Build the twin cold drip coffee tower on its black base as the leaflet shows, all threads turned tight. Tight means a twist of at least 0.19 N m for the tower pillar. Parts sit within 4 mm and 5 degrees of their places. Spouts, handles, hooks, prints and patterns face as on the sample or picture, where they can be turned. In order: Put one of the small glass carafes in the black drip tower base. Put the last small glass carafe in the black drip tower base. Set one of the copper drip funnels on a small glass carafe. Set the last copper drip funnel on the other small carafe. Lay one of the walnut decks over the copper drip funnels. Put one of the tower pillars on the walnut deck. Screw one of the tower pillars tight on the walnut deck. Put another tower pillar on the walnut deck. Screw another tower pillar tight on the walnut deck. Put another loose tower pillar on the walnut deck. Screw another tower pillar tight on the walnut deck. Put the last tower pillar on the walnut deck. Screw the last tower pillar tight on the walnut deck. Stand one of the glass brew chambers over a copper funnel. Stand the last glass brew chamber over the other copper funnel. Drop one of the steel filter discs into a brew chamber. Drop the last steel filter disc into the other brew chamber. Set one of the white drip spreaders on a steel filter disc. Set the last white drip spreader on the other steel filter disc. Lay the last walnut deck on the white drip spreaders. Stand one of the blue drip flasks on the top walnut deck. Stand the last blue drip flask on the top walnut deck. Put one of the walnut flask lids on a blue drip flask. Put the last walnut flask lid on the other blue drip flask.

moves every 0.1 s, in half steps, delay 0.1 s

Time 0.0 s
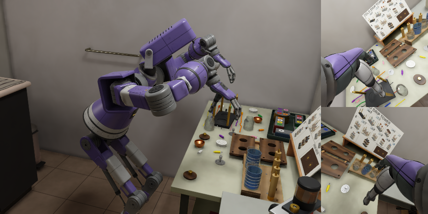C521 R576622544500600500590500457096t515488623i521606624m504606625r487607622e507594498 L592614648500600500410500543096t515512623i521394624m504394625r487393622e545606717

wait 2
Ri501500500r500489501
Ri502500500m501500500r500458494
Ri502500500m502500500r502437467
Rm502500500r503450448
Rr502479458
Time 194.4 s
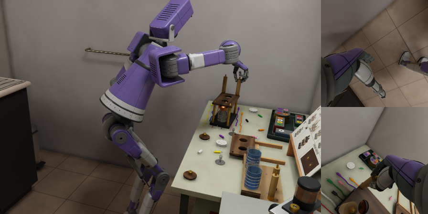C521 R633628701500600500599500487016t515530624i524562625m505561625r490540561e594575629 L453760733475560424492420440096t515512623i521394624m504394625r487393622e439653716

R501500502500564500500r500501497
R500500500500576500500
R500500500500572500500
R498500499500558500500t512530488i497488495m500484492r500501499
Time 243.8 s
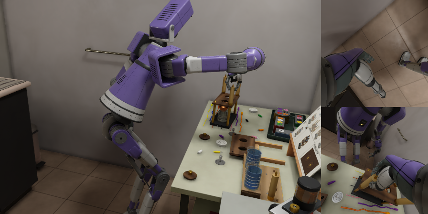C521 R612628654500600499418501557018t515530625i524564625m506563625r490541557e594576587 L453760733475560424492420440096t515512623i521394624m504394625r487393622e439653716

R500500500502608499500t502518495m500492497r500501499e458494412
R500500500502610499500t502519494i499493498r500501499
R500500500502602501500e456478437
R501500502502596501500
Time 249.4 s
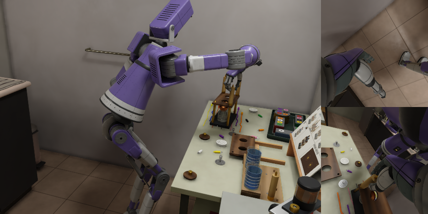C521 R612628655500600500406500465028t515526625i524569625m506568625r490540566e597577606 L453760733475560424492420440096t515512623i521394624m504394625r487393622e439653716

Rt500505500i500496500m500495500
Rt500500499m500495500
Rt500501499i500501500m500499499
R500500500t501507498i500499499m500498498r500500499
Rt501512497i499497499m500496498r500500497
Rt501515497i499495499m500493498
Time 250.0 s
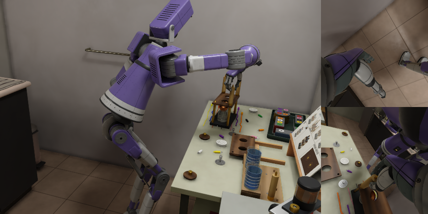C521 R612628655500600500406500465020t515530624i524565625m506564625r490540565e597577606 L453760733475560424492420440096t515512623i521394624m504394625r487393622e439653716

R500500500500504500500t501513497i499495499r500500497
R499500498500522500500r500500497
R499500498500544500500
R499500498500572500500r500500497e495498450
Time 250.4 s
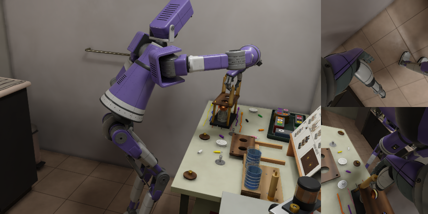C521 R612628655500600500403500475018t514531624i524564625m506563625r490540561e597577605 L453760733475560424492420440096t515512623i521394624m504394625r487393622e439653716

R500500500500596500500
R500500500500608500500t502513496r500501497
R498500501502610499500e478502402
R498500501502610499500e465492400
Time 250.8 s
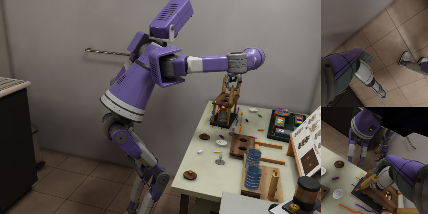C521 R612628654500600499409501541018t514531624i524564625m506563625r490541558e595577592 L453760733475560424492420440096t515512623i521394624m504394625r487393622e439652716

R498500501502610499500r500501498
R500500500502610501500
R500500500502606501500e454488423
R501500502502602499500
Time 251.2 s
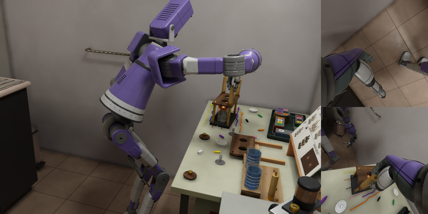C521 R612629654500600499464501593018t514531624i524564625m506563625r490542556e587576573 L453760733475560424492420440096t515512623i521394624m504394625r487393622e439652716

R499500502500596500500
R501500502502592501500
R501500502502586501500
R499500502500582500500e496502493
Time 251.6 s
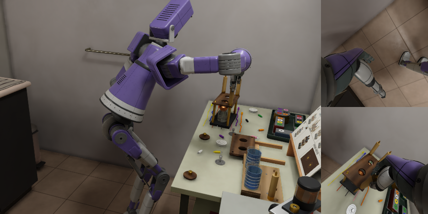C521 R612629654500600500530500595018t514531624i524564625m506563625r490542556e580573563 L453760733475560424492420440096t515512623i521394624m504394625r487393622e439653716

R501500502500584500500e510520508
R501500504500592500500e523520523
R501500504500600500500t504513496r500501500
R503500503498604501500
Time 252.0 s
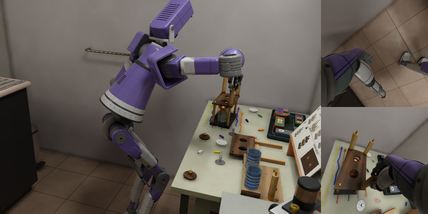C521 R612629654499600501580500560018t513531624i524564625m506563625r490542556e581574563 L453760733475560424492420440096t515512623i521394624m504394625r487393622e439653716

R503500503498608499500
R503500503498610499500e543464606
R502500501498612499500t506513497e536462610
R502500501498612501500e528470611
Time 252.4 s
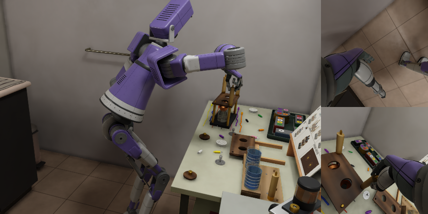C521 R612629654500600501599501488018t511531624i524563625m506563625r490543556e589570579 L453760733475560424492420440096t515512623i521394624m504394625r487393622e439653716

R503500503498598501500t509513497e515470595
R501500504498576501500e502460576
R503498503498548499500
R502498501498522499500e499486525
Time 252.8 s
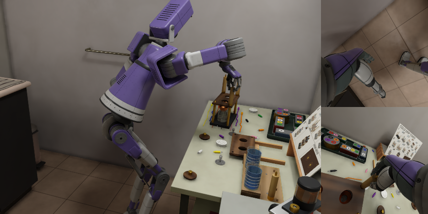C521 R612629655500600501577501436018t512531624i524563625m506563625r490543556e592563598 L453760733475560424492420440096t515512623i521394624m504394625r487393622e439653716

hold
hold
Rm499493497
R502500499499496502500t502506499i500498500m500497499
R502500499499490502500t499500500i500501500m501500500
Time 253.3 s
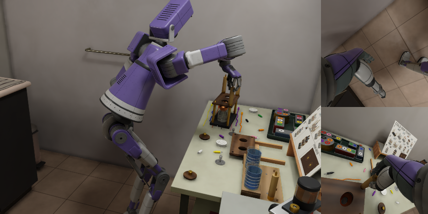C521 R612629655501600501570500429018t515530624i524563625m506563626r490543556e592561601 L453760733475560424492420440096t515512623i521394624m504394625r487393622e439652716

R500500500500474500500t500499500m500501500
R500500500500454500500t500499500i500502500m500502500
R500500500500430500500t500498500i500503500m500502500e488500441
R500500500500414500500t500497500i500504500m500503500
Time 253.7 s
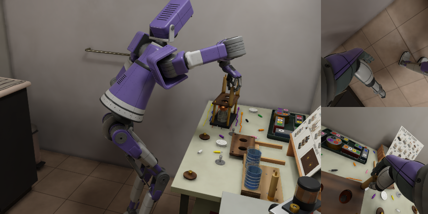C521 R612629655500600500579500439021t515528625i524564625m506565626r490543556e592561596 L453760733475560424492420440096t515512623i521394624m504394625r487393622e439652716

R499500498500418500500t500494499i500505500m500506499r500498504
R499500498500438500500t500496499m500504499r500497506e481508439
R500500500500466500500r500497507
Rr500499506
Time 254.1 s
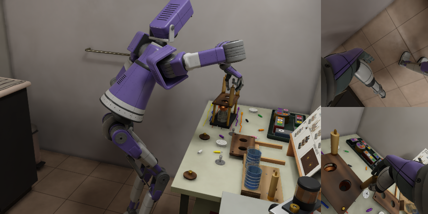C521 R612629654500600500600500494032t515523624i524570625m506570625r490541559e588563582 L453760733475560424492420440096t515512623i521394624m504394625r487393622e439653716

R500500500
R500500500500500500500
Rr500500501
R500500500t500502500i500499500m500498500r500500501
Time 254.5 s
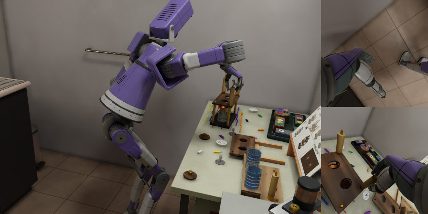C521 R612629655500600500600500499033t515523624i524570625m506570625r490540565e587563581 L453760733475560424492420440096t515512623i521394624m504394625r487393622e439653716

Rt500504500i500497500m500496500
R502500499m500496500
Rt500503500i500497500m500496500
Rt500503500i500497500m500496500
Ri500497500m500496500
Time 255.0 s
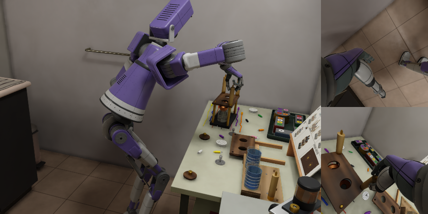C521 R612629655500600500600500499025t515526624i524567625m506566625r490540566e587563581 L453760733475560424492420440096t515512623i521394624m504394625r487393622e439653716

Rt500498500i500497500m500496500
Ri500497500m500496500
Ri500497500m500501500
Ri500496501m500501500
hold
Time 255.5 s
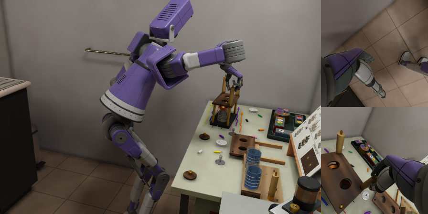C521 R612629655500600500600500499022t515525624i524562625m506562625r490540566e587563581 L453760733475560424492420440096t515512623i521394624m504394625r487393622e439653716

Rt500501500i499500500m500499500
Rt501512498i499495498m500494498r500500499
Rt502523493i498489495m499489495r500500497
Rt502525492i498488495m499488495
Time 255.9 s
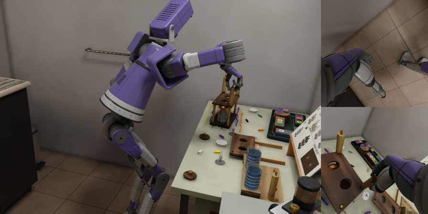C521 R612629655500600500600500499020t516527624i523561626m506562625r490540566e587563581 L453760733475560424492420440096t515512623i521394624m504394625r487393622e439653716

Rt501519494i498490496m499491496r500500497
Rt502520494i498489497m500489496r500500497
Rt502521493
R500500500500504500500i498488496r500500497
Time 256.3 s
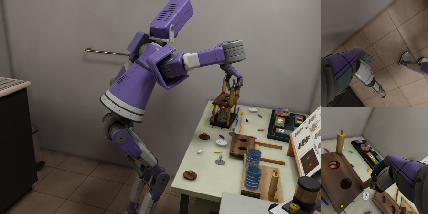C521 R612629655500600500600500499017t515529624i523560625m506561625r490540562e587563581 L453760733475560424492420440096t515512623i521394624m504394625r487393622e439653716

R500500500500522500500t502522493m499489495
R500500500500544500500t502523492r500501497
R500500500500576500500t503525491i498487495m499487494
R499500498500594500500t506528489i498486494m500486493r500501498e519490586
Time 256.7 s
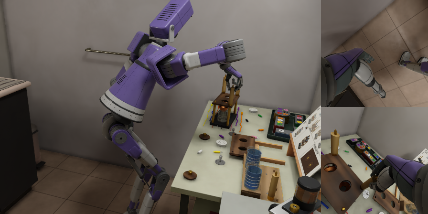C521 R612629655500600500599500484017t513529624i523560625m506561625r490540559e589562585 L453760733475560424492420440096t515512623i521394624m504394625r487393622e439653716

R500500500500588500500t508528489m500485493r500501499
R500500500500566500500r500501499
R499500498500534500500t512528489i497488495m499484492r500501499
hold
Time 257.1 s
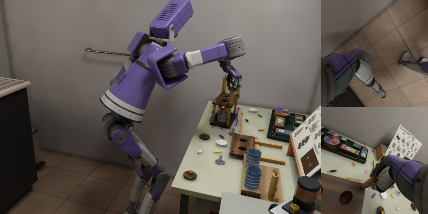C521 R612629655500600500574500433015t508530623i524558624m506562625r490542557e592561599 L453760733475560424492420440096t515512623i521394624m504394625r487393622e439652716

R498500499500502500500t515528490m499483492r500501499
hold
hold
Rt511521493i498491497m499487494
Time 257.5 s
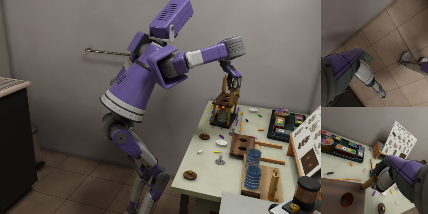C521 R612629655500600500570500429015t510530623i524558624m506562625r490543555e592561601 L453760733475560424492420440096t515512623i521394624m504394625r487393622e439652716

Rt503508498i499497499m500495498
Rt499500500i500501500m500501500
Rt499499500i500501500m500501500
R499500498t500498500i500501500m500501500
Rt500498500i500502500m500502500
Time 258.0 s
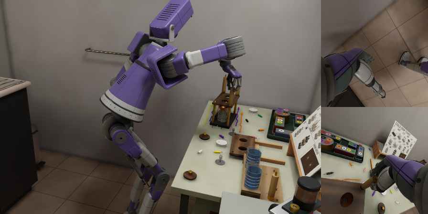C521 R612629655500600500570500429020t510528624i525560625m506564626r490543555e592561601 L453760733475560424492420440096t515512623i521394624m504394625r487393622e439652716

Rt501495500i500507500m500505500r500499502
Rt503490500i501514500m500510500r500499505
Rt504487500i499518500m500514499r500499506
Rt503489500i499514500m500512499r500499505
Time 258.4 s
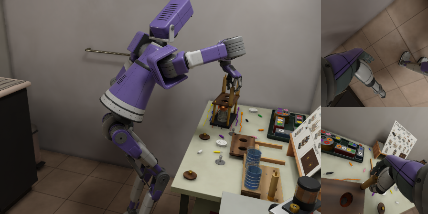C521 R612629654500600500570500429037t512520624i525571625m506572626r490542559e592561601 L453760733475560424492420440096t515512623i521394624m504394625r487393622e439652716

Rt502494501m500507500r500499505
Rr500499504
Rr500499503
hold
